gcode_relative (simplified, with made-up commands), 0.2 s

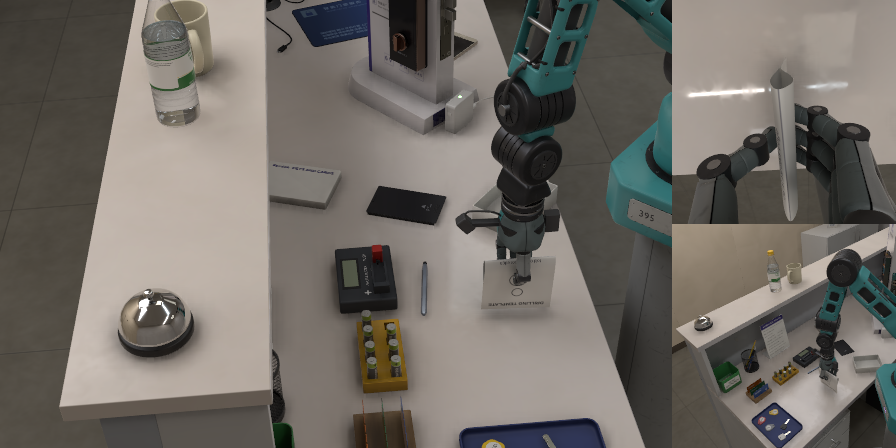R 339 -117 827, 0 0 -100, -71 -70 0, 2, tips 0 -9 118, 19 9 121, 0 8 121, -19 8 121. Camera 1356 502 1894, -56 -54 -63, -66 75 -5

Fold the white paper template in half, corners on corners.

G91 G1 X0.1 Y-0.2 Z6.2 A0.0 B0.0 C0.0 S0.2
M100 (thumb) 0.0 1.0 -0.3
M100 (index) 0.0 -1.0 -0.1
M100 (middle) 0.0 -1.0 -0.1
M100 (ring) 0.0 -1.0 -0.1
